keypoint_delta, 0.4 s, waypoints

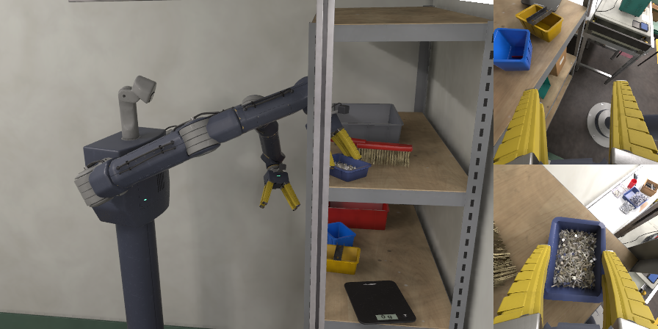R 263 492 1393, 36 77 -52, -82 0 -57, 82. L 114 829 1867, 8 64 -76, -93 -22 -28, 110. Camera 1889, -1 33 94, 100 2 0

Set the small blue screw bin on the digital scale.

R333498542495501527567501527 L500500500
